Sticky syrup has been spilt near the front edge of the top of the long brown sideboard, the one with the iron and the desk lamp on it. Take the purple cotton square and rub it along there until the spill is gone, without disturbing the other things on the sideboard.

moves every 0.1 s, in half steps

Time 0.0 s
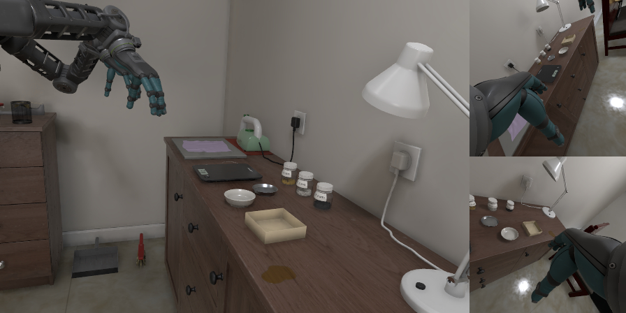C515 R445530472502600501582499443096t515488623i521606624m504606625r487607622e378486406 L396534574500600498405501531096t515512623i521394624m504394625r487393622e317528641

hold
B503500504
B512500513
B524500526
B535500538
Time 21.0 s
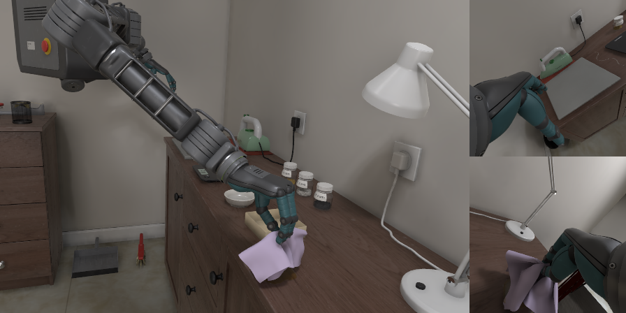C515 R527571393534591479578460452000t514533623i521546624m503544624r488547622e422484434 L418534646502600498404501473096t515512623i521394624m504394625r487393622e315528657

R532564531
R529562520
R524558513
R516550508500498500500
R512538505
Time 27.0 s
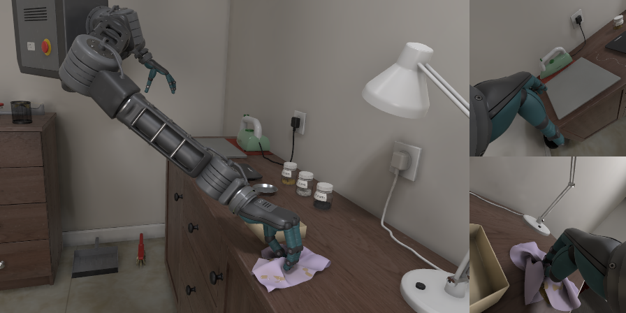C515 R534591405535591479578459452000t514534623i521546624m503544624r488547622e426505438 L418534646502600498404501473096t515512623i521394624m504394625r487393622e315528657

R520502462
R513502470
R504502489
hold
hold
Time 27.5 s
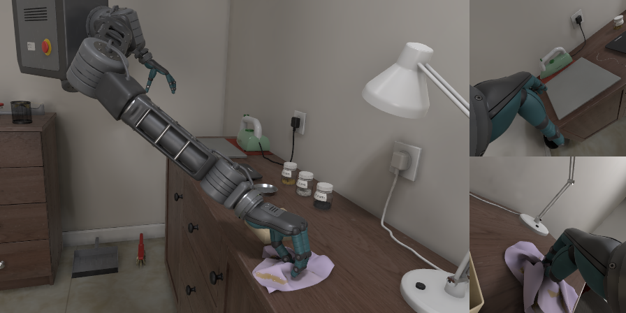C515 R537591400535591479578459452000t514534623i521546624m503544624r488547622e429507439 L418534646502600498404501473096t515512623i521394624m504394625r487393622e315528657

R502476491
R504450483
R503428470
R499418459
R485424444
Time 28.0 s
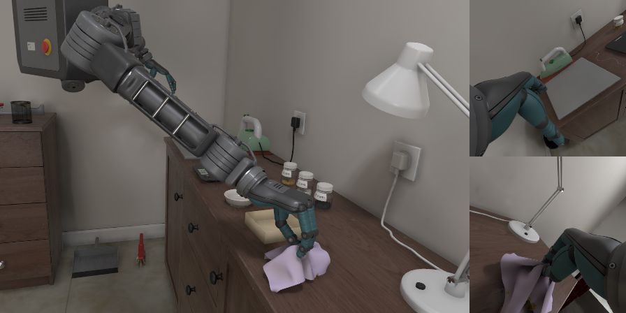C515 R537577393535591479578459452000t514534623i521546624m503544624r488547622e429494436 L418534646502600498404501473096t515512623i521394624m504394625r487393622e315528657

R474436432
R463450422
R459460421
R461468431
R469476448
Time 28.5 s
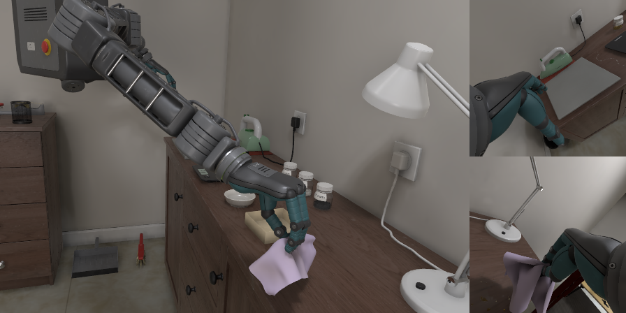C515 R527563373535591479578459452000t514534623i521546624m503544624r488547622e424487434 L418535646502600498404501473096t515512623i521394624m504394625r487393622e315528657

R483486471
hold
hold
hold
hold
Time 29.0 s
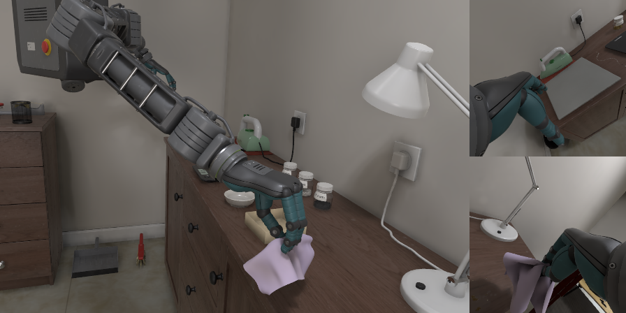C515 R526562370535591479578459452000t514534623i521546624m503544624r488547622e423487434 L418534646502600498404501473096t515512623i521394624m504394625r487393622e315528657

hold
R502502501
hold
hold
hold
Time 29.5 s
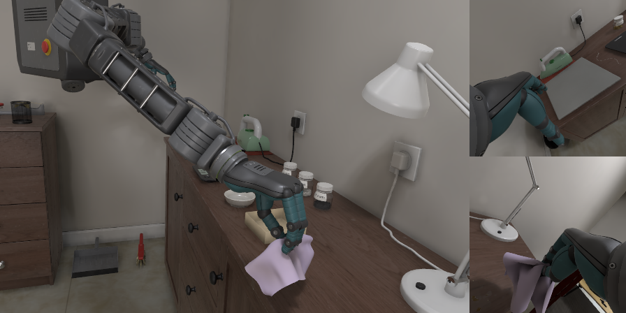C515 R526562371535591479578459452000t514534623i521546624m503544624r488547622e423487434 L418534646502600498404501473096t515512623i521394624m504394625r487393622e315528657

R506510525
R516520552
R524534568
R531544571e517514502
R539558561
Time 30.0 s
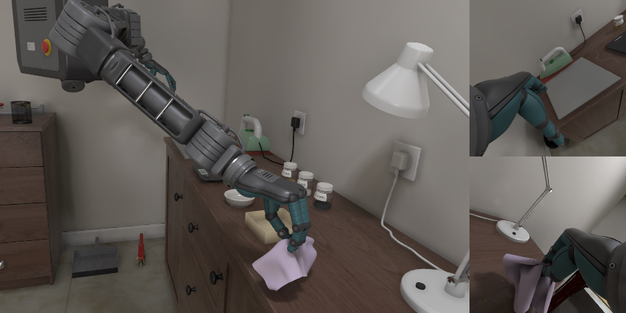C515 R532571385535591479578459453000t514534623i521546624m503544624r488547622e424489435 L418535646502600498404501473096t515512623i521394624m504394625r487393622e315528657

R542568546
R536568531500502500500
R529562518
R523554511
R516544508
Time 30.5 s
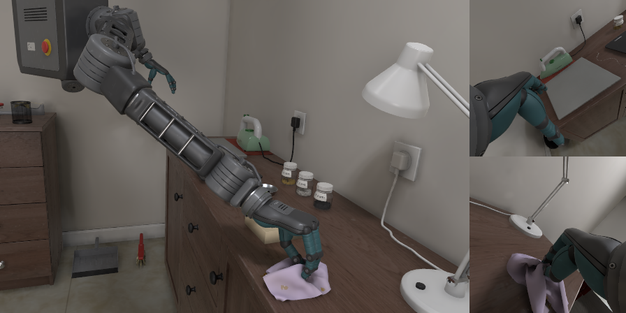C515 R540587391535591479577459452000t514534623i521546624m503544624r488547622e433505439 L418534646502600498404501473096t515512623i521394624m504394625r487393622e315528657

R509526504
hold
R500500498
hold
hold
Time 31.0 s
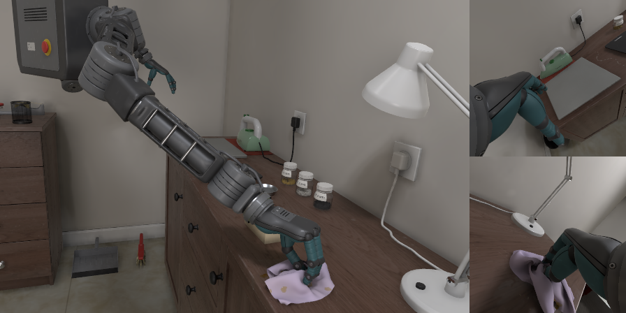C515 R541590392535591478577459452000t514534623i521546624m503544624r488547622e434508440 L418534646502600498404501473096t515512623i521394624m504394625r487393622e315528657

hold
hold
R498500499
hold
hold
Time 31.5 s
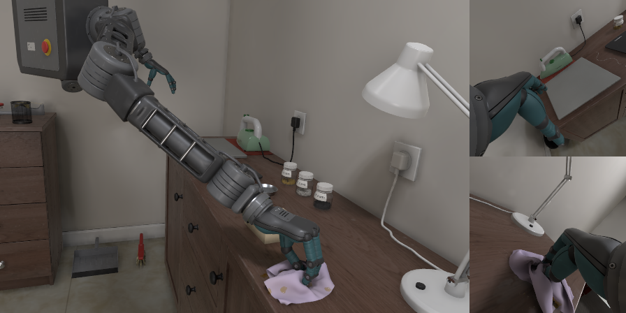C515 R541590392535591478577459452000t514534623i521546624m503544624r488547622e434508440 L418534646502600498404501473096t515512623i521394624m504394625r487393622e315528657

hold
hold
R499500504
R496500511
R493502514
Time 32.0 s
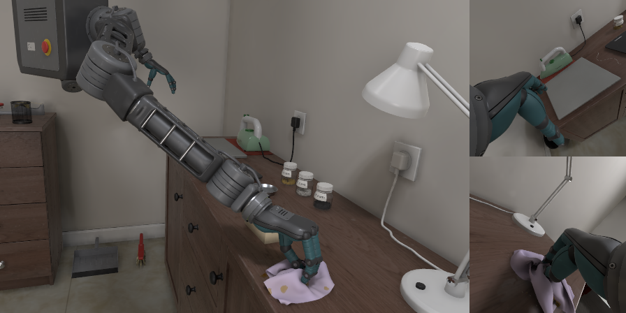C515 R540590393535591478577459452000t514534623i521546624m503544624r488547622e433508440 L418534646502600498404501473096t515512623i521394624m504394625r487393622e315528657

R493502514
R497502505
R501502494
R503502487
R505502485
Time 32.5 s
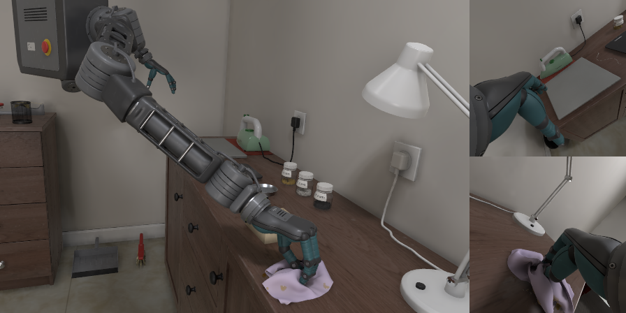C515 R540591393535591478577459452000t514534623i521546624m503544624r488547622e433508440 L418534646502600498404501473096t515512623i521394624m504394625r487393622e315528657

R499502496
R495502514
R489502525
R488504527
R494504510
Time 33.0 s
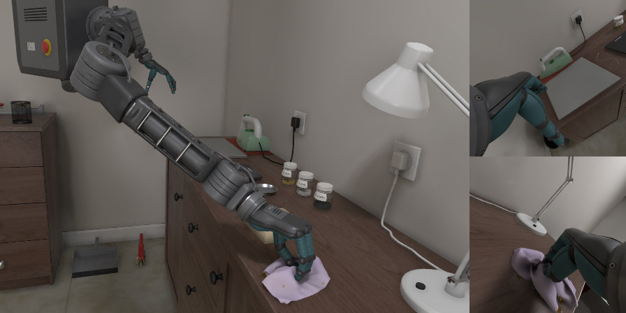C515 R538591396535591478577459452000t514534623i521546624m503544624r488547622e430508440 L418534646502600498404501473096t515512623i521394624m504394625r487393622e315528657

R504502489
R509500475
R508500473
R500502492
R492502518
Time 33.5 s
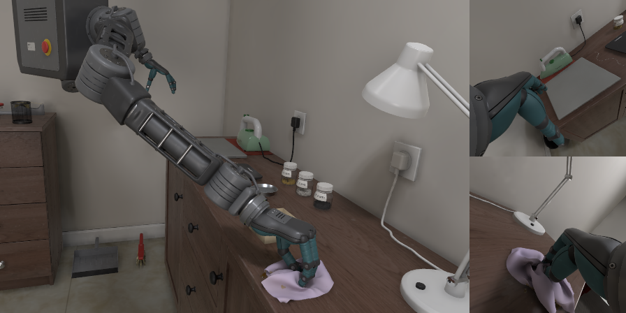C515 R539591393535591479577459452000t514534623i521546624m503544624r488547622e432510441 L418534645502600498404501473096t515512623i521394624m504394625r487393622e315528657

R486502536
R483502541
R492502516
R504502483
R512502462
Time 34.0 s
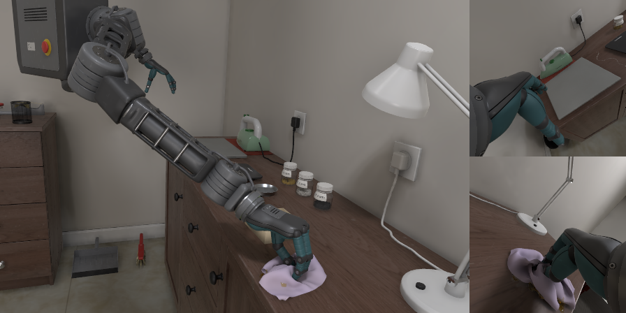C515 R537591397535591479577459452000t514534623i521546624m503544624r488547622e429509440 L418534646502600498404501473096t515512623i521394624m504394625r487393622e315528657

R513502458
R501502487
R489502525
R482502547
R479502552
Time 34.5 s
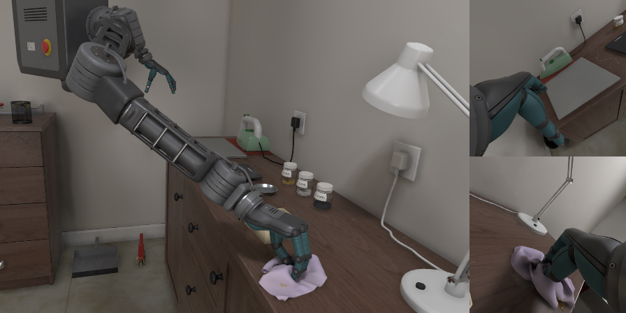C515 R537591398535591478577459452000t514534623i521546624m503544624r488547622e428509440 L418535645502600498404501473096t515512623i521394624m504394625r487393622e315528657

R486502536
R493502516
hold
hold
R503476493
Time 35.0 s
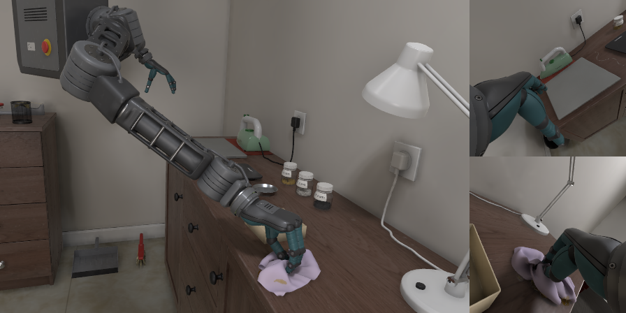C515 R535591402535591479577459452000t514534623i521546624m503544624r488547622e425508439 L418535646502600498404501473096t515512623i521394624m504394625r487393622e315528657

R506450482
R506428466
R502418454
R490424439
R479436427
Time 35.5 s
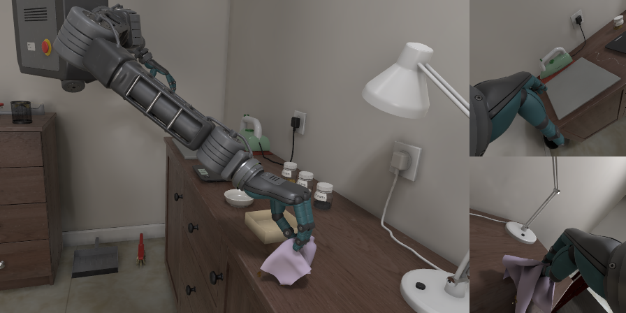C515 R534572390535591478577459452000t514534623i521546624m503544624r488547622e425493435 L418534646502600498404501473096t515512623i521394624m504394625r487393622e315528657

R468450415
R463460414
R466468426
R475476444
R487488470
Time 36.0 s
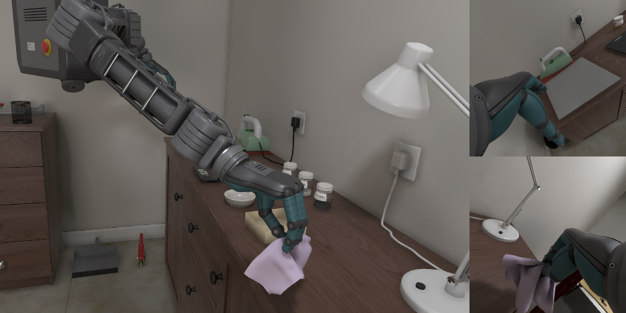C515 R526563372535591479577459452000t514534623i521546624m503544624r488547622e423487434 L418535646502600498404501473096t515512623i521394624m504394625r487393622e315528657

R496496491
hold
hold
hold
R496510526
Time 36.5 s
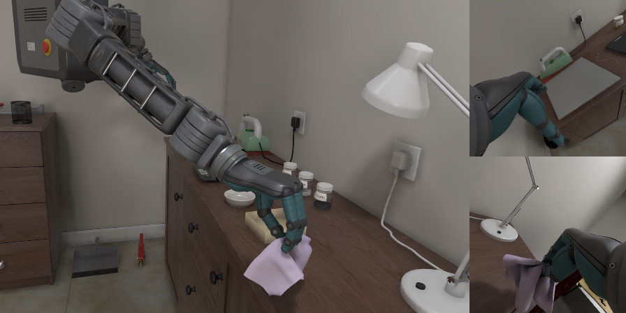C515 R526562371535591478577459452000t514534623i521546624m503544624r488547622e423487434 L418534646502600498404501473096t515512623i521394624m504394625r487393622e315528657

R490520554e475496498
R488530573e479484499
R491538576e492480500
R502554567e508506500
R511570555500500502500
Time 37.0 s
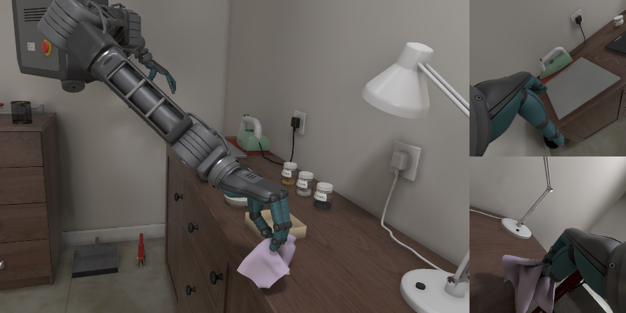C515 R524574390535591478577459452000t514534623i521546624m503544624r488547622e419486434 L418535646502600498404501473096t515512623i521394624m504394625r487393622e315529657

R517574539
R520568522
R517558510
R514546507
R507528504
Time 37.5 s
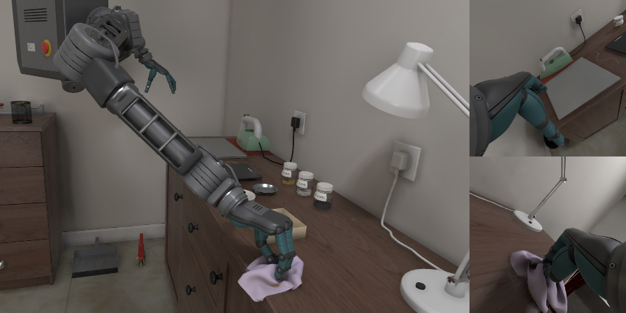C515 R529590395535591478578459452000t514534623i521546624m503544624r488547622e425500436 L418534646502600498404501473096t515512623i521394624m504394625r487393622e315529657

R502510501
hold
hold
hold
R499500506
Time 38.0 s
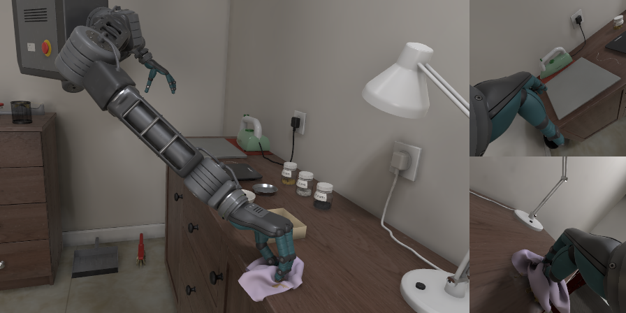C515 R529590395534591478578459452000t514534623i521546624m503544624r488547622e425502437 L418534646502600498404501473096t515512623i521394624m504394625r487393622e315529657

R496500511
R495502515
R495504515
R499502506
R504502493
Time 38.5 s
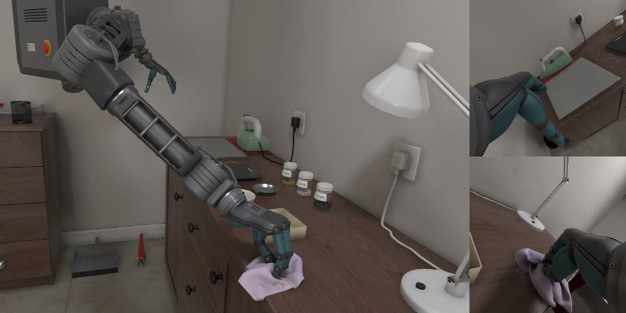C515 R528591398534591478578459452000t514534623i521546624m503544624r488547622e424501437 L418534646502600498404501473096t515512623i521394624m504394625r487393622e315529657

R507500486
R507500486
R503502497
R498502511
R494502520
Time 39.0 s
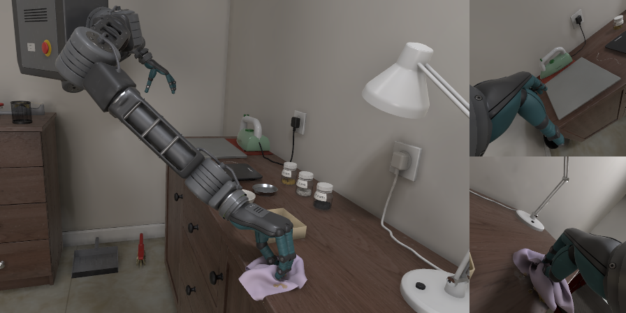C515 R529591397534591478578459452000t514534623i521546624m503544624r488547622e425502437 L418534646502600498404501473096t515512623i521394624m504394625r487393622e315529657

R493502522
R498502509
R504504493
R508502482
R507502478
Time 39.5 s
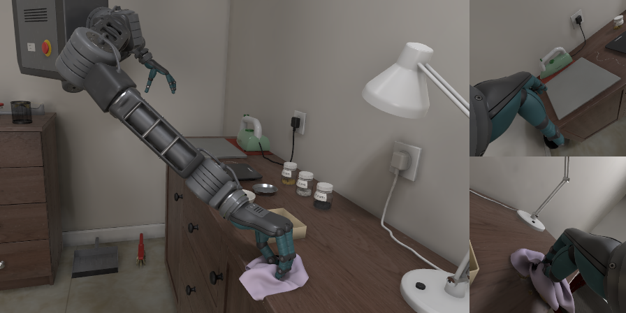C515 R529591397534591478578459452000t514534623i521546624m503544624r488547622e425502437 L418534646502600498404501473096t515512623i521394624m504394625r487393622e315529657

R503502493
R497500513
R492502527
R491502531
R494502520
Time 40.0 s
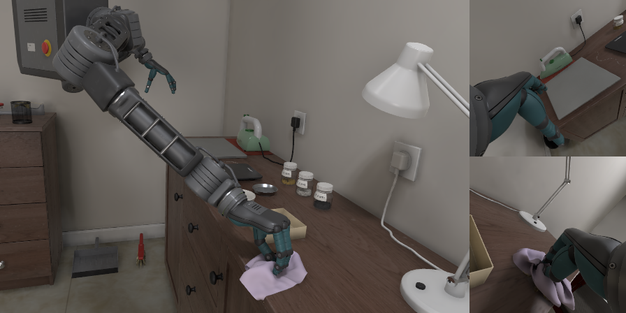C515 R528591401534591478578459452000t514534623i521546624m503544624r488547622e424502437 L418535645502600498404501473096t515512623i521394624m504394625r487393622e315529657

R498502509
hold
hold
R500496500
R503478493
